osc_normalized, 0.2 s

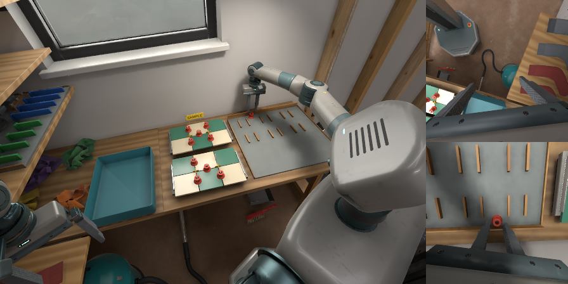R 733 -538 71, 0 0 -100, 62 79 0, 36. L 435 478 315, 0 0 -100, 0 100 0, 128. Base. Camera 88 289 817, 56 -43 -70, -65 -75 -6

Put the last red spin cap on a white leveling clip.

[-0.001, 0.001, -0.121, 0.000, 0.000, 0.007, 0.44, 0.000, 0.000, 0.000, 0.000, 0.000, 0.000, -1.00, 0.000, 0.000, 0.000]
